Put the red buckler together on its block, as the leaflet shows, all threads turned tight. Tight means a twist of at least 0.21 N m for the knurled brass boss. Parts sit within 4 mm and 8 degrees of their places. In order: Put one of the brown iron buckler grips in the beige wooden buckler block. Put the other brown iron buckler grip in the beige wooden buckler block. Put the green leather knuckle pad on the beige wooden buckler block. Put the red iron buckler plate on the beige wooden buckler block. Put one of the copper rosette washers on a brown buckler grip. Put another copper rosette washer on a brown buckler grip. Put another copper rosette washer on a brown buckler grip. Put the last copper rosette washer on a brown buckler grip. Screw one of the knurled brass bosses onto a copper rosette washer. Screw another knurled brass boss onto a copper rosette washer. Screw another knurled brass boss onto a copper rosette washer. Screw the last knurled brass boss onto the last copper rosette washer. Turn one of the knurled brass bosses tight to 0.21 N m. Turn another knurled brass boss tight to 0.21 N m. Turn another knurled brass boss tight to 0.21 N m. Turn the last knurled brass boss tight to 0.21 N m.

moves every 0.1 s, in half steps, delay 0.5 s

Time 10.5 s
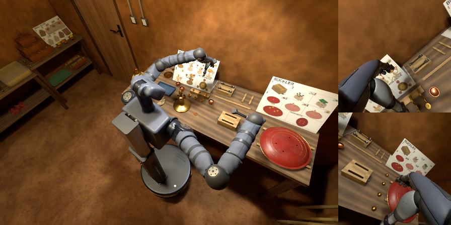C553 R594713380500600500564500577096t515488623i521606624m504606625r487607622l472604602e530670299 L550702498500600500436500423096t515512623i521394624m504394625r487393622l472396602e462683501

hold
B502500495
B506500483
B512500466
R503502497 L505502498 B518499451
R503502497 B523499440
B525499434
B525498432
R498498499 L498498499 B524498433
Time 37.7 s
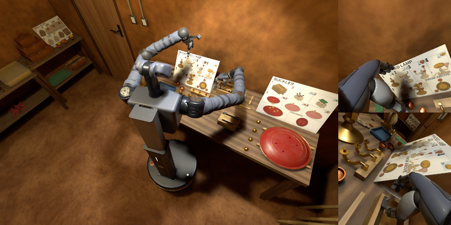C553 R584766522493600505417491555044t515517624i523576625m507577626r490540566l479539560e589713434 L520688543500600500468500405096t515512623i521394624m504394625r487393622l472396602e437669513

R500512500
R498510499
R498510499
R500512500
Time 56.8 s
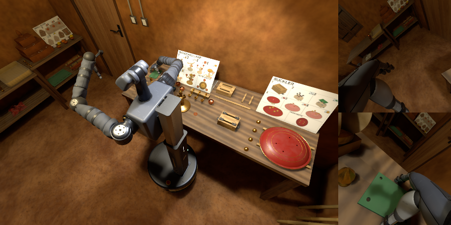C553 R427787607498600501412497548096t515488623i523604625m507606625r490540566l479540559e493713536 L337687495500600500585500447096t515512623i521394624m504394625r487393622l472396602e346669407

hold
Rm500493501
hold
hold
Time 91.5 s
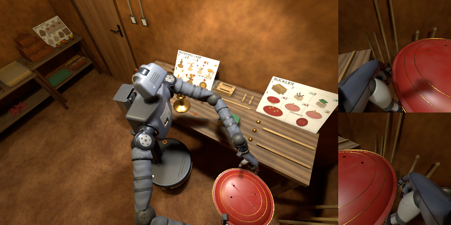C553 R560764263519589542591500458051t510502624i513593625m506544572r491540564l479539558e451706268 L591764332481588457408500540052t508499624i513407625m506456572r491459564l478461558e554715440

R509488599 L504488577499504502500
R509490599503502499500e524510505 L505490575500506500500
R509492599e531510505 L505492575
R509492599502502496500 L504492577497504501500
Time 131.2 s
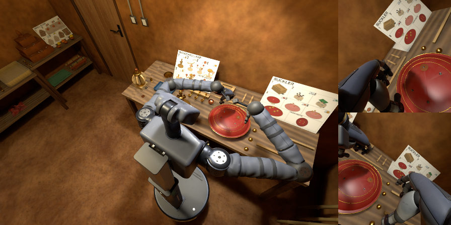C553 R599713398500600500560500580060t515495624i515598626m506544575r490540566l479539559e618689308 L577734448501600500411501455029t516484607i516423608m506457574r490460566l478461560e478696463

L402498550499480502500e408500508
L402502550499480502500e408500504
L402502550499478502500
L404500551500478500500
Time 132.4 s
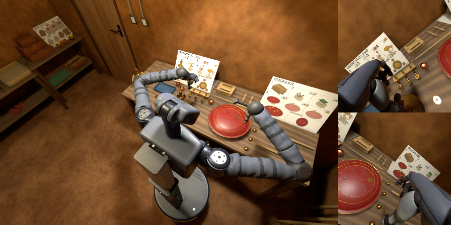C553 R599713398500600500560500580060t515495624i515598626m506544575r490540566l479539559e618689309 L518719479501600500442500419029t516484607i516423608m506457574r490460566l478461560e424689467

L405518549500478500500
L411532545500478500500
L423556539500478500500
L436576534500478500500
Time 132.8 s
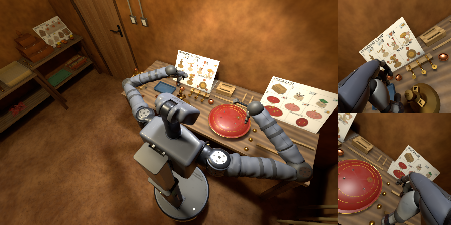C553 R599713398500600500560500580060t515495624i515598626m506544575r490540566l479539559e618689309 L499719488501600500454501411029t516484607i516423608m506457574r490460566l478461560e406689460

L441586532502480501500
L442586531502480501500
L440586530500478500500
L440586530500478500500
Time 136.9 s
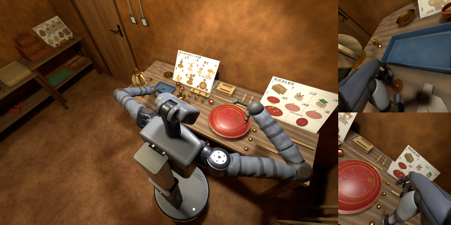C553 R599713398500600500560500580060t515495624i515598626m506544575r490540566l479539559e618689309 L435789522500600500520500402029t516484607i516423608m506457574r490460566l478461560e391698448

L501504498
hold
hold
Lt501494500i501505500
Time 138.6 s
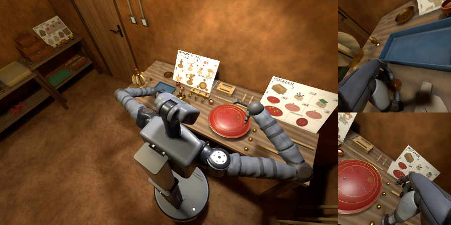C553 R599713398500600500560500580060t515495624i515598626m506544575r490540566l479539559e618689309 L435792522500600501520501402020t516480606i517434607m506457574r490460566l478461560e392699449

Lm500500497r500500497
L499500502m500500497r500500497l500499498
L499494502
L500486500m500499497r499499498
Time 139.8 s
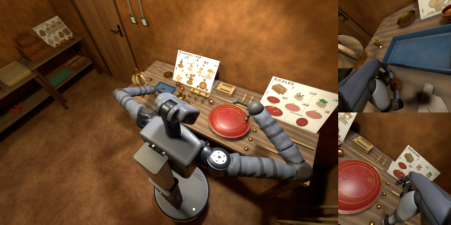C553 R599713398500600500560500580060t515495624i515598626m506544575r490540566l479539559e618689309 L435786522500600501520501402018t517477607i517431608m506455565r490459559l479459553e390698448

L551408475499508502500l500500501
L551408475497508501500t499498499i501505498
L554408474498508499500m500499499r500500499l501500500
L554408474500508500500t499497499m500499498l501500499
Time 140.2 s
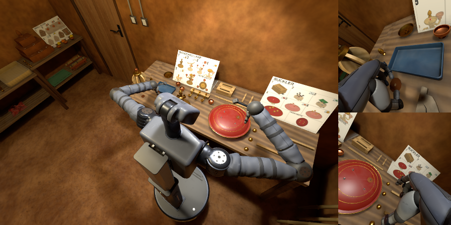C553 R599712398500600500560500580060t515495624i515598626m506544575r490540566l479539559e618689309 L442769519500600501516501401018t517477607i517432608m506456568r490459560l478460554e387693445

L552408473500506500500r500499498l500499498
L554408474498508499500m500500498e524490524
L554410474498508499500e530488529
L560418470500508500500i501504499e541490536
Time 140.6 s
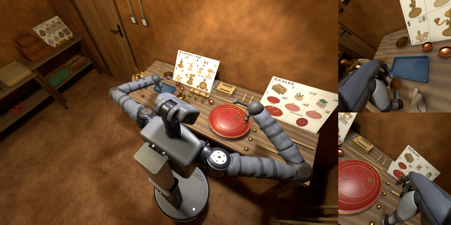C553 R599713398500600500560500580060t515495624i515598626m506544575r490540566l479539559e618689309 L453749513500600500511500401018t517477607i517432608m506456568r490458560l478460555e387691445

L571434465499508502500t500498499e550494540
L585456460500508500500m500500501e561494545
L593480455500508500500e569496545
L597496452500508500500t499499499m500500502r500501501l501501501e577500544
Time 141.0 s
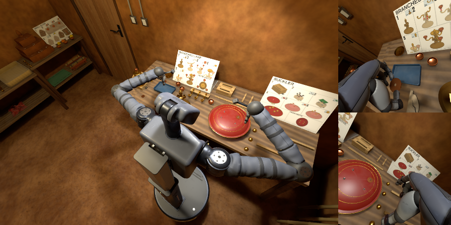C553 R599712398500600500560500580060t515495624i515598626m506544575r490540566l479539559e618689308 L465729507500600500505500400018t516477607i517432608m506456565r490458558l478459553e391690449

L597500452498508499500r500501502e585500541
L597500452498508499500m500500502l501501502e589498536
L599500453500508500500e593498532
L598500450500508500500e598498527
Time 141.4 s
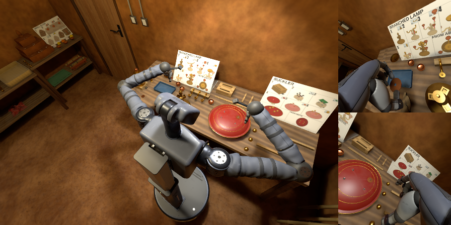C553 R599713398500600500560500580060t515495624i515598626m506544575r490540566l479539559e618689309 L481717499500600500499500400018t517477607i518432608m506456565r490458558l478459553e401688457

L598500450500508500500e597494518
L598500450500508500500e593476512
L598500450500508500500e592460505
L597500452501508498500e591460498
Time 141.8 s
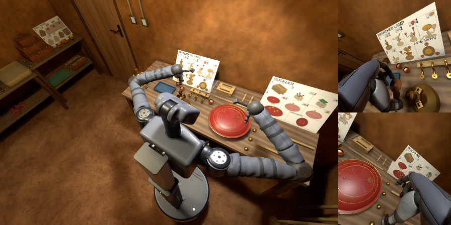C553 R599712398500600500560500580060t515495624i515598626m506544575r490540566l479539559e618689309 L502716489500600500493500400018t516477607i518432608m506456567r490459560l479460554e419688465

L597502452501508498500t500498499e594476492
L594514453498508499500e594492488
L586538456498508499500
L579558462501508498500
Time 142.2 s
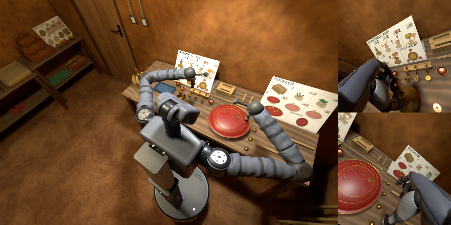C553 R599713398500600500560500580060t515495624i515598626m506544575r490540566l479539559e618689308 L523717478500600500487500401018t516477607i518432608m506456568r490459560l479460555e440685470

L571570465501508498500
L569576466500508500500
L567578465500508500500i500505498m500500499l500500499
L567578465501508498500t499497498r500499499e558536474
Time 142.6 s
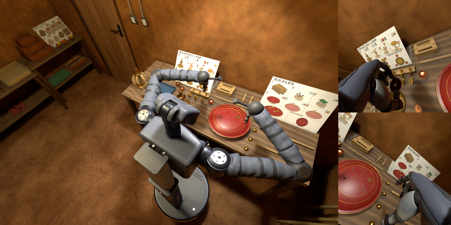C553 R599712398500600500560500580060t515495624i515598626m506544575r490540566l479539559e618689309 L544719468500600500482500402018t517477607i518432608m506456568r490459560l479460555e460680468

L566578467501508498500m500500498r500499498l500499498e558534469
L563574469501506498500m500500498e555544466
L556566473501506498500e546546466
L546556477m500500499r500500499
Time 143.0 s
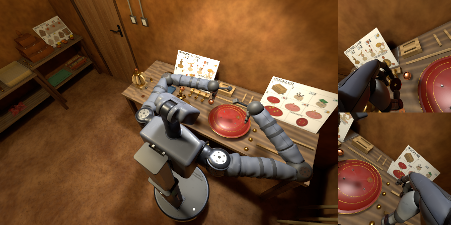C553 R599713398500600500560500580060t515495624i515598626m506544575r490540566l479539559e618689309 L560734460499600500476500403018t517477607i518432608m506456568r490459560l479460555e476687464

L537542482501504498500
L523528489i501504498
L510512493498502499500t499498499
Lt499499499m500500501r500500501l500500501
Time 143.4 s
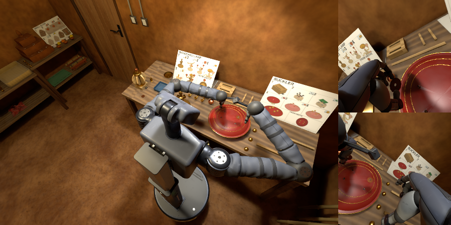C553 R599713398500600500560500580060t515495624i515598626m506544575r490540566l479539559e618689309 L574751453500600500471500404018t516477607i517432608m506456566r490458558l478459553e489695458

hold
Lm500500502r500501502l500501502
hold
L499502502
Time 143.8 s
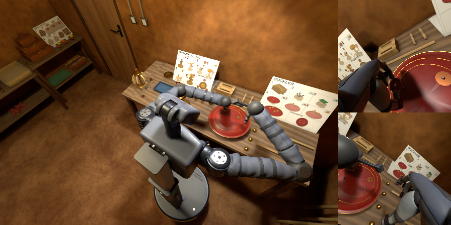C553 R599713398500600500560500580060t515495624i515598626m506544575r490540566l479539559e618689309 L581759449500600500469500405018t516476607i517431608m506456565r490458558l478459552e496702452

L499512502
L497522501502500501500
L497530501
L500534500
L500532500
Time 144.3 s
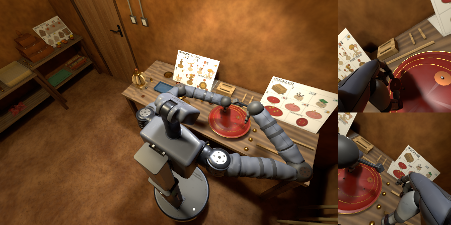C553 R599713398500600500560500580060t515495624i515598626m506544575r490540566l479539559e618689309 L581759449500600499468500405018t516477607i517432608m506456567r490459560l478460554e496702452

L500524500
L500516500
L500512500
L498510499
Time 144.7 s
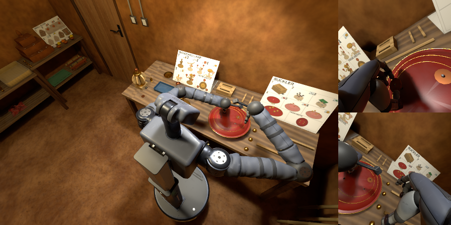C553 R599713398500600500560500580060t515495624i515598626m506544575r490540566l479539559e618689309 L580764450500600500468500405018t516477607i517432608m506456567r490459560l478460554e496704451

L498508499
L500508500
L500508500
L500506500
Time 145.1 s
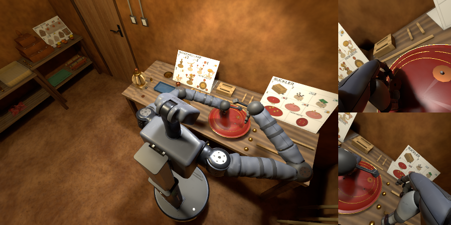C553 R599713398500600500560500580060t515495624i515598626m506544575r490540566l479539559e618689309 L581769450500600500468500405018t516477607i517432608m506456567r490459560l478460554e496707450

hold
hold
hold
hold
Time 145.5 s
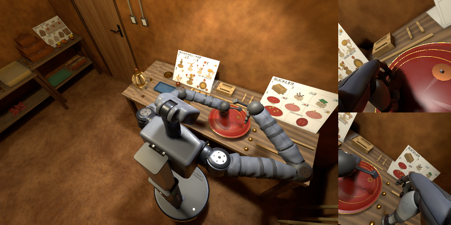C553 R599713398500600500560500580060t515495624i515598626m506544575r490540566l479539559e618689309 L581771450500600500468500405018t516477607i517432608m506456567r490459560l478460554e496709450

hold
L498500499
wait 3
Lt500499499i500502499
Lt500499500i500501500
Lt500502500i500499500
Lt500503500i500497500
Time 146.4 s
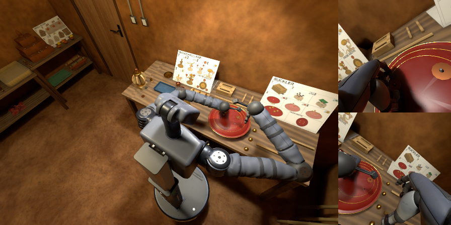C553 R599713398500600500560500580060t515495624i515598626m506544575r490540566l479539559e618689309 L580772449500600500468500405018t516477607i517432608m506456567r490459560l478460554e496709450

Lt499505500i499495500
Lt499506500i499492500m500501503r500500502l500500502
Lm500501505l501501503
Lt500502500m500500505
Lm500500504r500500502l501501503
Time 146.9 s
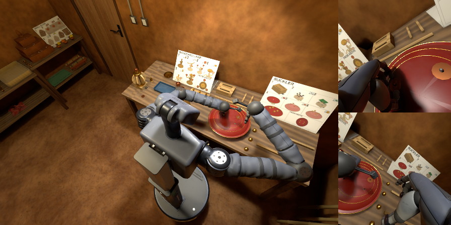C553 R599713398500600500560500580060t515495624i515598626m506544575r490540566l479539559e618689309 L580772450500600500468500405019t516478607i517431608m506456567r490459560l478460554e496709450

Ll500500502
L498488499r500500502
L496466500m500500501r500500502l500500501e498478508
L487444500e490466517
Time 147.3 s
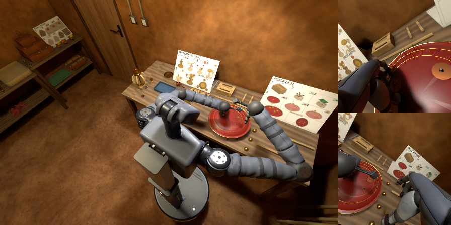C553 R599713398500600500560500580060t515495624i515598626m506544575r490540566l479539559e618689309 L580772450500600500468500405029t515484607i516423608m506457571r490459562l479461557e496709450

L470430499500498500500e477462527
L449428501500496500500r500501501e463466533
L431428501500494500500e449468538
L420430503500492500500e442466539
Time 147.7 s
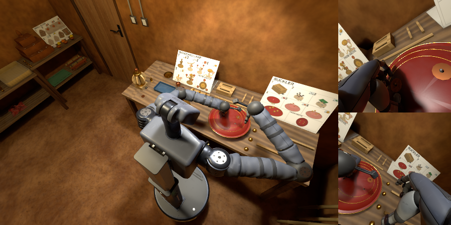C553 R599713398500600500560500580060t515495624i515598626m506544575r490540566l479539559e618689309 L580770449500600500468500405029t515484607i516423608m506457574r490459564l479461559e496709450

L415432503499492502500e442466535
L416432501499494502500e442468531
L416432501499494502500e441454528
L416434501499494502500e436426524
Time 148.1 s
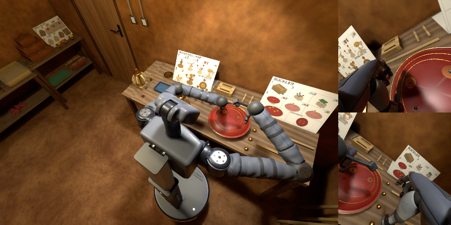C553 R599712398500600500560500580060t515495624i515598626m506544575r490540566l479539559e618689308 L572755449500600501470501405029t515484607i516423608m506457574r490459566l479461559e491701455

L415432503499494502500e435404516
L413434502499492502500e433422511
L411436501497492501500e425452510
L411444512497492501500
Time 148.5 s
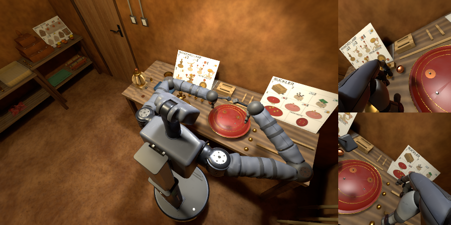C553 R599713398500600500560500580060t515495624i515598626m506544575r490540566l479539559e618689308 L554741450501600501475501403029t515484607i516423608m506457574r490460566l479461559e478694463

L405462525499494502500
L402480536499494502500
L401492543499492502500
L402498545499492502500e385510487
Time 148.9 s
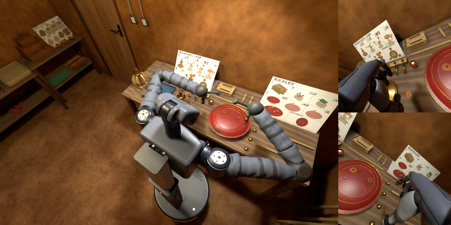C553 R599713398500600500560500580060t515495624i515598626m506544575r490540566l479539559e618689309 L536726450501600501480501402029t515484607i516423608m506457574r490460566l479461559e464678467

L404500546499494502500e381508476
L405500544500494500500
L403500543502494501500
L402500545502492501500
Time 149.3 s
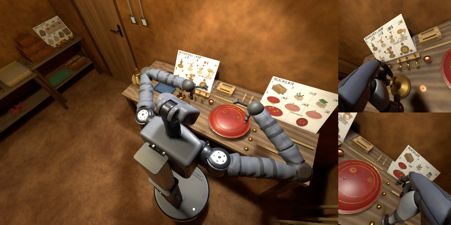C553 R599713398500600500560500580060t515495624i515598626m506544575r490540566l479539559e618689309 L516719456501600500485500401029t515484607i516423608m506457574r490460566l479461559e443675469

L404500546500492500500
L404500546499494502500
L402500545499494502500
L402500545500492500500
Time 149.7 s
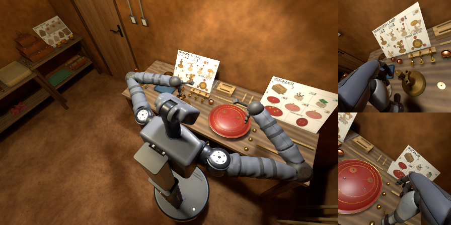C553 R599713398500600500560500580060t515495624i515598626m506544575r490540566l479539559e618689308 L495719466501600500490500401029t515484607i516423608m506457574r490460566l479461559e417678464

L404500546500492500500
L406508547502494501500
L409520549502494501500
L418538548500492500500e465516442
